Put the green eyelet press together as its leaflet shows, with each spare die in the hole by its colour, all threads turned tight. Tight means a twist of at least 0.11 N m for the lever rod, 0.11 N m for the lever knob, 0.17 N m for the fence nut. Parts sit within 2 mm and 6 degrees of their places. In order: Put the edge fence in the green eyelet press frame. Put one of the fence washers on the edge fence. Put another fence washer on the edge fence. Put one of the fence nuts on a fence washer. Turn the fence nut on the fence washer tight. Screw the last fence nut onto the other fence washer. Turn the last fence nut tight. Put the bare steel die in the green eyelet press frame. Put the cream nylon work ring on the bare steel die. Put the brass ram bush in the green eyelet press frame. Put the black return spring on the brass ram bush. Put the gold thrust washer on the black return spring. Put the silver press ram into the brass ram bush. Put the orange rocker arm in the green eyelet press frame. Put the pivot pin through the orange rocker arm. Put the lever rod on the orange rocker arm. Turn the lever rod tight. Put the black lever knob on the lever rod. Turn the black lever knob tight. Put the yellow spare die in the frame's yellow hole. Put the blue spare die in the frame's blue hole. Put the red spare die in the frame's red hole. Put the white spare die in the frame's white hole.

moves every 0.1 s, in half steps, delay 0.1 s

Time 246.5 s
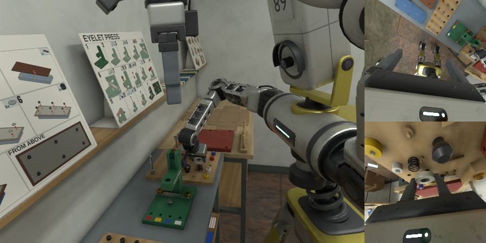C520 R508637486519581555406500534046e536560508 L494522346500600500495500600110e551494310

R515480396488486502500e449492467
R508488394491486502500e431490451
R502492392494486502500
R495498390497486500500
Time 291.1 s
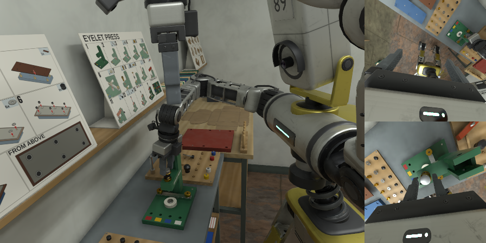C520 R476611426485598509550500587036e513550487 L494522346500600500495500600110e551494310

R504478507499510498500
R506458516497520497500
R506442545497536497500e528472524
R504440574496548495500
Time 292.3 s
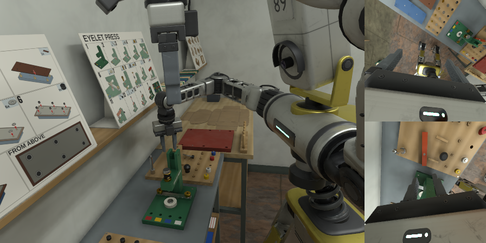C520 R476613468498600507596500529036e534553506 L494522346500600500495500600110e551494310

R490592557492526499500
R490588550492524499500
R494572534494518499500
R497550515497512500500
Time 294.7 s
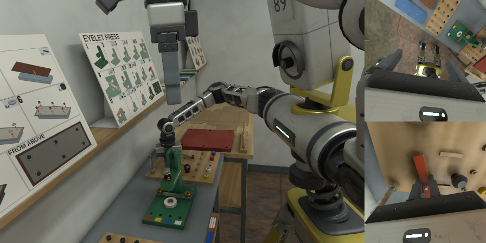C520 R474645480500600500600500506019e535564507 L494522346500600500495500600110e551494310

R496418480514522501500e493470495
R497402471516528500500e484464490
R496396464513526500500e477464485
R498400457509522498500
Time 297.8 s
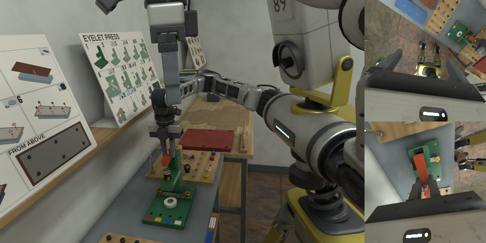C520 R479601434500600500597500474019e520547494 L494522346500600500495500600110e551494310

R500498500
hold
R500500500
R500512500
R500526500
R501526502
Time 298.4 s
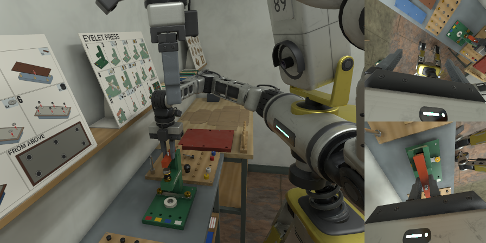C520 R479603435500600500597500474019e520548494 L494522346500600500495500600110e551494310

R501518502
R501508502
hold
hold
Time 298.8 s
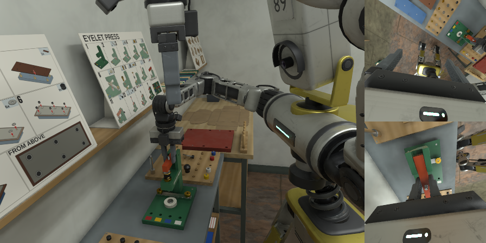C520 R479607435500600500597500474019e519550494 L494522346500600500495500600110e551494310

R500502500500500500512
hold
hold
hold
R501488502e502488499
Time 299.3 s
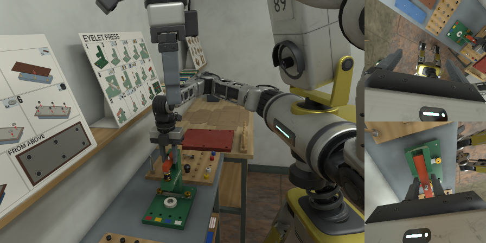C520 R479607435500600500597500474031e519550494 L494522346500600500495500600110e551494310

R501466502
R503454513502490499500
R507458530503474500500
R516472557503456500500
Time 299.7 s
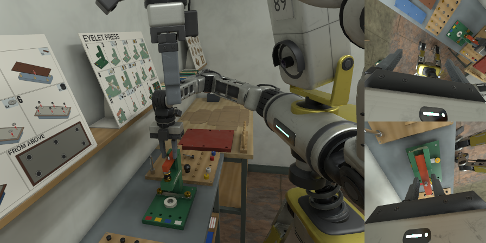C520 R479601436500600501597500477031e520547495 L494522346500600500495500600110e551494310

R525488580504442499500
R531502597504436499500
R533512603504434499500
R536522603504434502500
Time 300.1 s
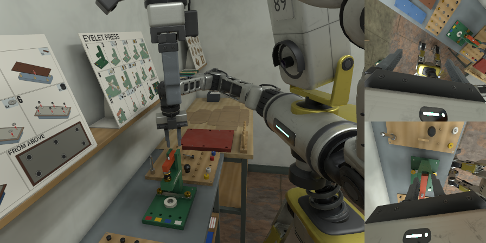C520 R484598452499600503599500516031e532549504 L494522346500600500495500600110e551494310

R536530600504436502500
R536538597504438502503
R534544594504440502500
R534552591504444502500
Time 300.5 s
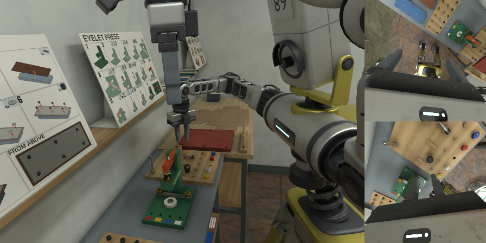C520 R491604473496600504581501559031e551557514 L494522346500600500495500600110e551494310

R535558586505450503500
R532566580504454505500
R530574574505458506500e572522500
R525578568506464508500e563522495
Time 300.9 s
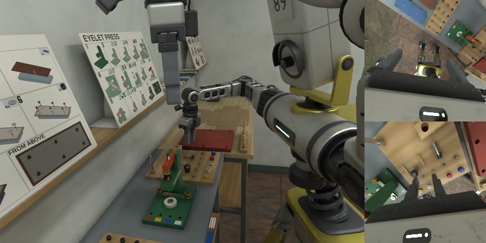C520 R499617492492600505553501585034e570562516 L494522346500600500495500600110e551494310

R520578562505466509500
R511566548502472509500
R506554529502480506500
R499532511503490503500
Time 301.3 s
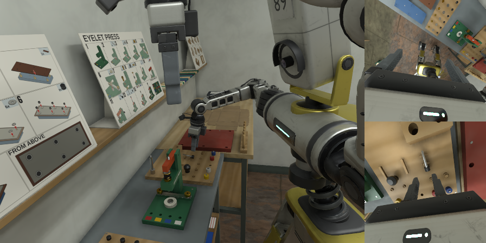C520 R503633505485599505531500595034e581565516 L494522346500600500495500600110e551494310

R498514501
hold
hold
hold
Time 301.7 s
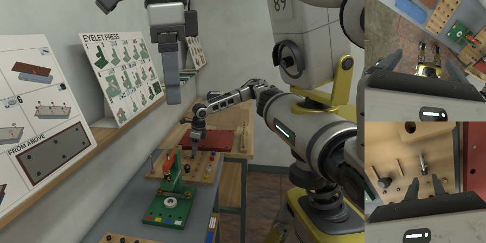C520 R503637506483598505527500596034e581565516 L494522346500600500495500600110e551494310

hold
R496518501500498500500
R494536502
R494542502
R494534502
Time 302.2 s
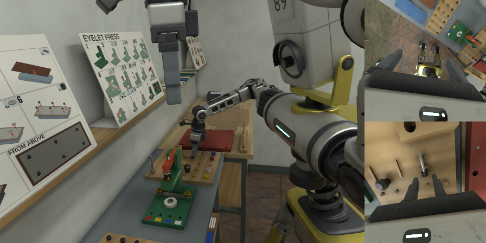C520 R502641506483598505526500597034e579565516 L494522346500600500495500600110e551494310

R497520500
hold
R500500500
R500498500500500500466
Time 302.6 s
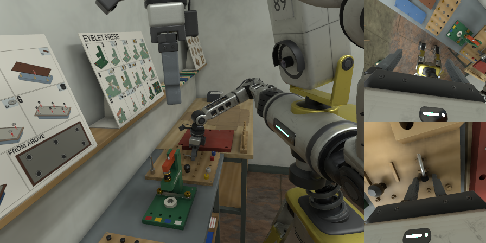C520 R501646506483598505526500597034e576564516 L494522346500600500495500600110e551494310

hold
R500500500
hold
hold
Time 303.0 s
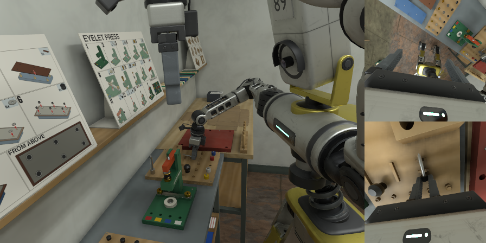C520 R501645506483598505526500597017e576564516 L494522346500600500495500600110e551494310

hold
R500484497
R501468489499500498500
R505460462499500496500
R508458434498498491500
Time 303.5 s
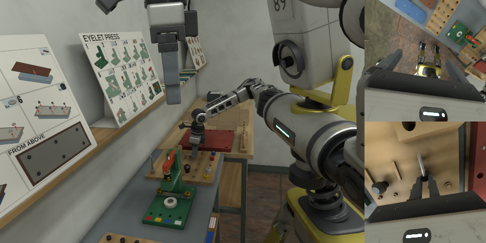C520 R502642505484599504526500597016e577564516 L494522346500600500495500600110e551494310

R506456417497498490500
R508454410497500490500
R513452409497500490500
R513452409497500490500
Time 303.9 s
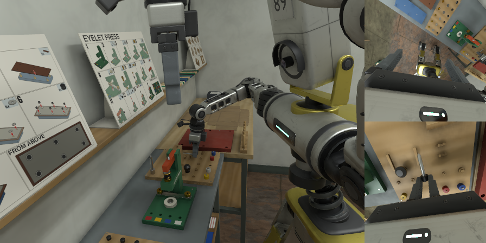C520 R503634492489599503525500597016e573563516 L494522346500600500495500600110e551494310

R513452409497500490500
R512454407497500490500
R507454408497502490500
R504452408e419474484 Le500502500
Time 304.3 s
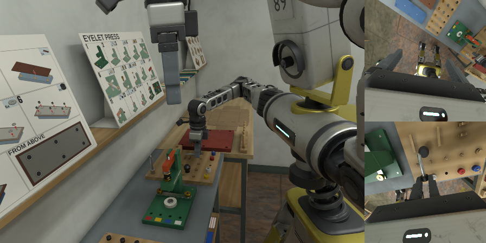C520 R506622469497600501525500597016e562561516 L494522346500600500495500600110e551494310

R499454408499502496500
R496454410499500498500
R494460417
R491466427
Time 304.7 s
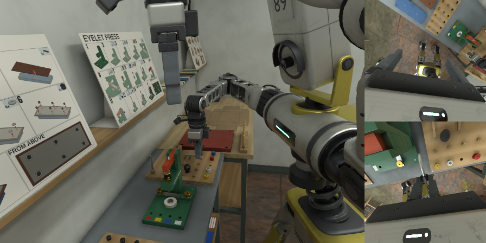C520 R506614452500600501527499596016e544555511 L494522346500600500495500600110e551494310

R486478455
R483488480
R488496495
hold
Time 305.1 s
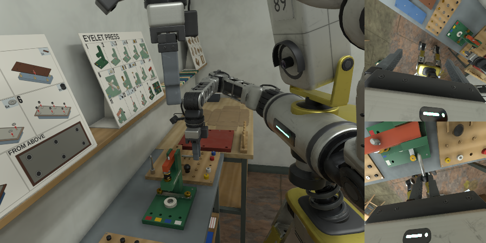C520 R503607439500600500526500596016e533551505 L494522346500600500495500600110e551494310

hold
hold
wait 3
R494500502501500502500
R488500505
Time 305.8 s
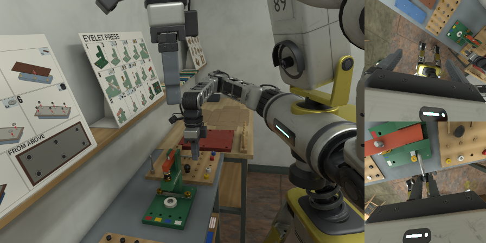C520 R503607439500600500526500597016e533551505 L494522346500600500495500600110e551494310

R484500506
R484500506
R490500503
R496500501
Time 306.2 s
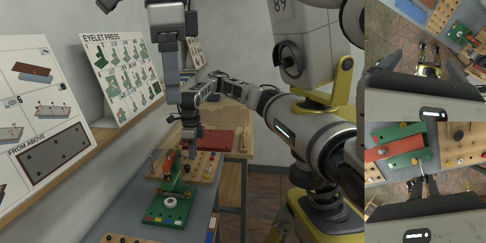C520 R500607440500600500526500597016e532551505 L494522346500600500495500600110e551494310

hold
hold
R487500503e497492497
R472500507
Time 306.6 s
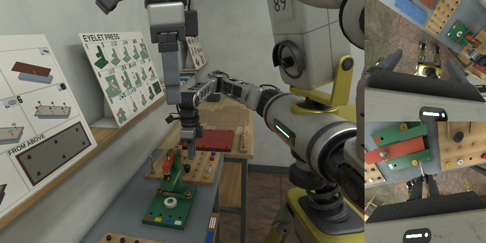C520 R499607440500600500526500597016e532551505 L494522346500600500495500600110e551494310

R465500508
R466500510
R469500510
R474500509
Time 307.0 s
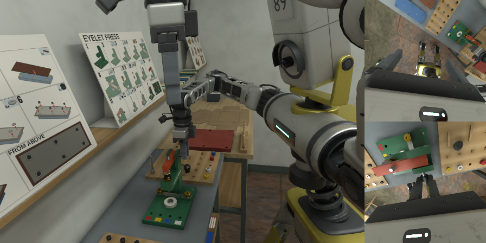C520 R493607442500600500526500597016e531550503 L494522346500600500495500600110e551494310

R484500506
hold
hold
R498500501501500502513
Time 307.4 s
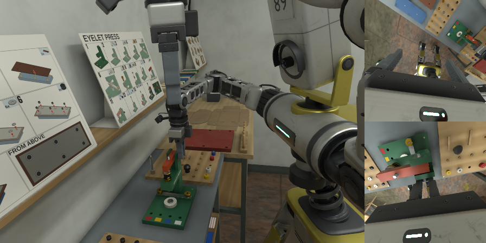C520 R490607443500600500526500597016e530550503 L494522346500600500495500600110e551494310

hold
R500500500500500500500
hold
R506490498
R513472497501500502500
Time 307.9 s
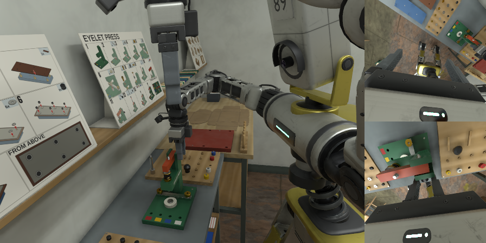C520 R489607443500600500526500597029e530550503 L494522346500600500495500600110e551494310

R512462508502500506500
R499462527502500512500
R477470553505500522500
R454484577509500529500
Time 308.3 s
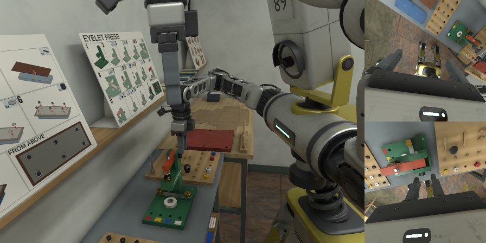C520 R491601444497600501526500597029e533549505 L494522346500600500495500600110e551494310

R438502588511500535500
R428520586509500536500
R424534578508500532500
R424544571506500523500
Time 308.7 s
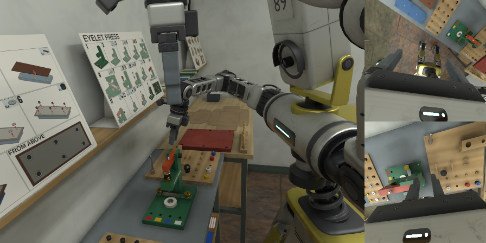C520 R479600462472596508526500597029e544553511 L494522346500600500495500600110e551494310

R429556559504500515500e500508500
R438568544502500509500
R452566527
R470556514
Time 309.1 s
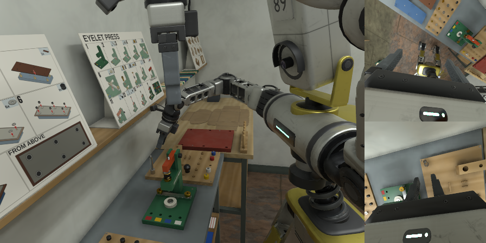C520 R464611475460591511526500597029e544556511 L494522346500600500495500600110e551494310

R483534504501500502500
R493516501
hold
R500500500
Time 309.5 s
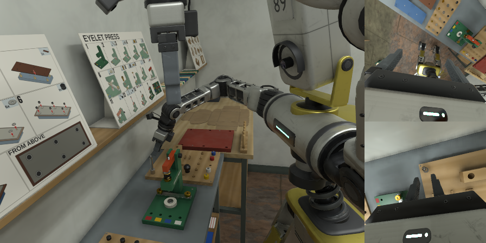C520 R459619477460591511526500597029e541558510 L494522346500600500495500600110e551494310

hold
hold
R491522502
R481542505
R477552506
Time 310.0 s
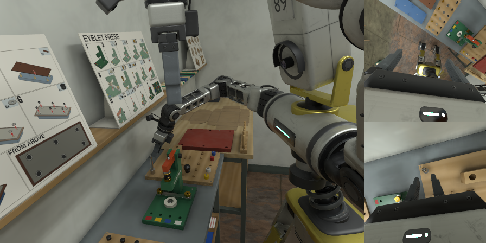C520 R458622478460591511526500597029e541558510 L494522346500600500495500600110e551494310

R478546505
R481544505
R481542505
R483538504
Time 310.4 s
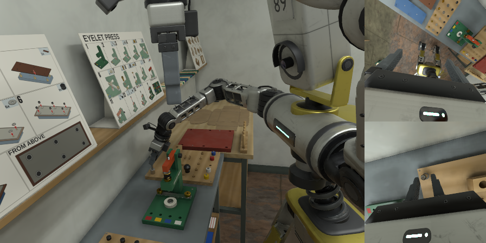C520 R454632479460591511526500597029e536560507 L494522346500600500495500600110e551494310

R487532503
R491518502
hold
hold
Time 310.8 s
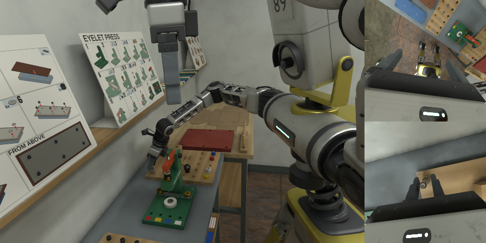C520 R451638479460591511526500597029e533563506 L494522346500600500495500600110e551494310

R502500499500500500471
R500500500
hold
hold
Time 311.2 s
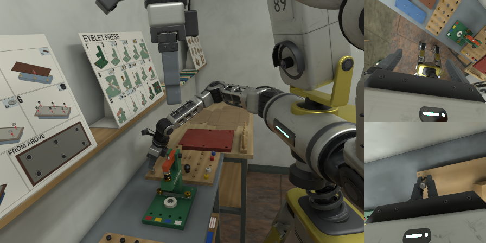C520 R451638479460591511526500597011e533563506 L494522346500600500495500600110e551494310

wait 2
R502478496498494501500
R505456491498484501500e517482512
R516434469500464500500e526476512
R523422447500444500500e530476514
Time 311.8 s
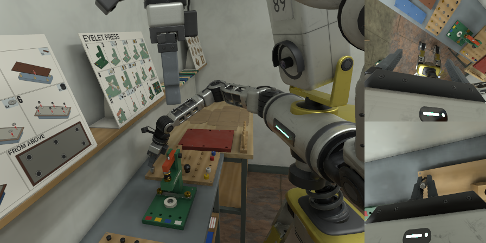C520 R452633478459591508521500598011e534561507 L494522346500600500495500600110e551494310

R529414435500434500500
R529412429500432500500
R531416425500432500500
R530420423500432500500
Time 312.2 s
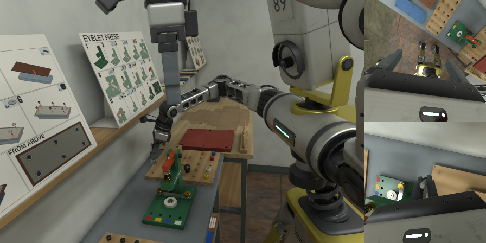C520 R457616466459591490477500597011e540557510 L494522346500600500495500600110e551494310

R534424422500430500500
R540430420499430498500
R545436419500432500500
R550440419500432500500e477476485
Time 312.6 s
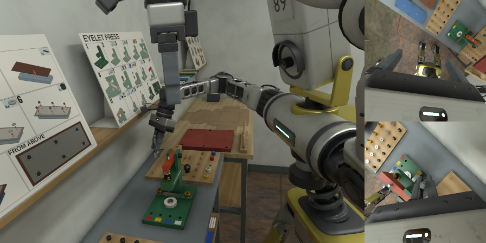C520 R465600449469591471432500573011e539554509 L494522346500600500495500600110e551494310

R552448425500434500500e476476484
R550460435500442500500e476484484
R534482459499460498500e484494490
R516502482499478498500e495496497
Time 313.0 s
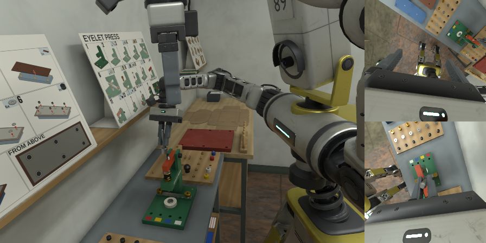C520 R476589433485591461406499534011e534549505 L494522346500600500495500600110e551494310

Re500498500
R500504500500498500500
hold
hold
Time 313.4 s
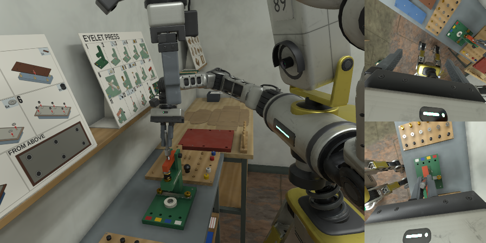C520 R478589431490591459403500524011e533549505 L494522346500600500495500600110e551494310

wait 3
R502504499
R502508499
R500510500
R500512500
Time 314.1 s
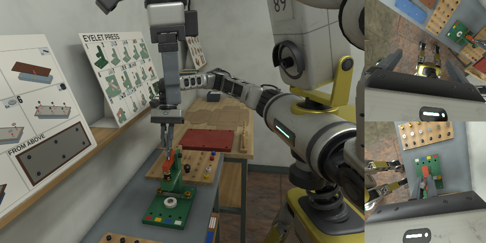C520 R478590431490591459403500525011e533549505 L494522346500600500495500600110e551494310

R500514500
R500514500
R500508500
hold
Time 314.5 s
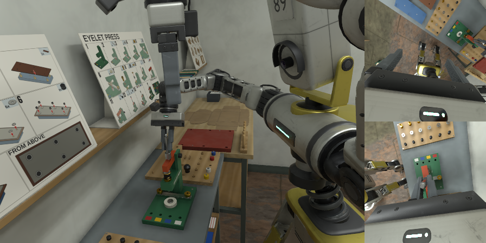C520 R478593431490591459403500525011e533550505 L494522346500600500495500600110e551494310

hold
R498502501498530501500
R498502501500564500500
R497502503500584500500
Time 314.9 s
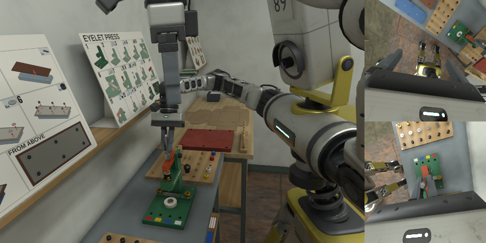C520 R477593431486591461405500532011e534550505 L494522346500600500495500600110e551494310

R497502503499590498500
R497502503499594498500e490480490
R498502504499594498500
R498502504499594498500
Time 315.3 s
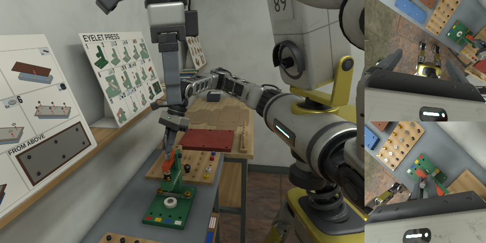C520 R477593431465591477444499583011e534548505 L494522346500600500495500600110e551494310

R499500506499596498500e455470462
R501500504499596498500
R501500504500596500500e450466446
R503500503498594501500
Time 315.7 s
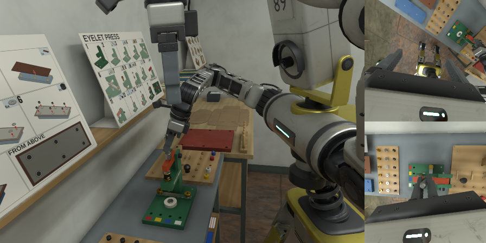C520 R476593433458591505511499599011e525541497 L494522346500600500495500600110e551494310

R503500503498594501500
R503500503497594500500e461480444
R504500502497590500500
R504500502498572501500
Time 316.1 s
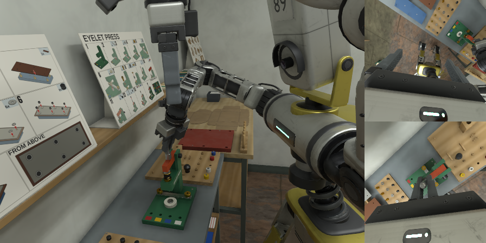C520 R477593434471591531572499569011e516536485 L494522346500600500495500600110e551494310

R503500500498552501500
R502500499498528501500
hold
hold
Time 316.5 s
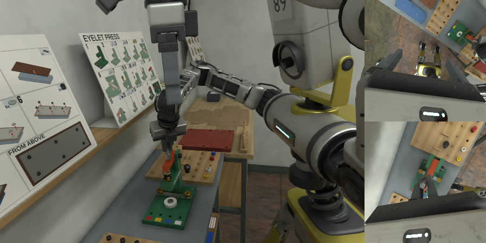C520 R478593434485590540594500535011e512535479 L494522346500600500495500600110e551494310

R500500500497500500510
hold
hold
hold
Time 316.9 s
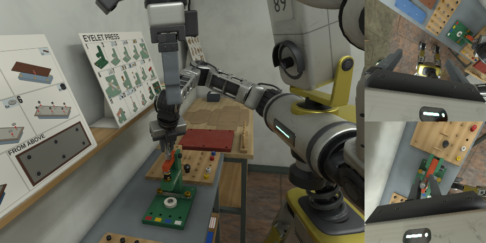C520 R478593434485591540594500535021e512536479 L494522346500600500495500600110e551494310

R500500500499492498500
R499502498489456493500
R499502496480418488500e536516559
R499502496478398482500
